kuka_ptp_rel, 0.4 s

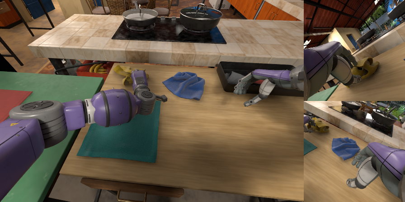R joints 141 85 -123 114 -92 41 -152, 480 -312 972, -3 29 -96, 99 11 0, 41, tips 15 19 124, 21 75 125, 4 75 125, -13 75 121. L joints 87 17 -92 76 -18 -75 104, 682 59 867, 65 16 -75, -73 -17 -67, 30, tips 15 -25 125, 21 -70 125, 4 -70 125, -13 -70 122. Torso joints 426. Base. Head 0 49. Camera 166 0 1306, 66 0 -75, 0 -100 0

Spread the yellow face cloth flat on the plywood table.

L: PTP_REL {A1 -1.35, A2 -6.36, A3 -0.13, A4 -13.52, A5 -5.64, A6 2.85, A7 5.64}
L: GRIP(30.3)
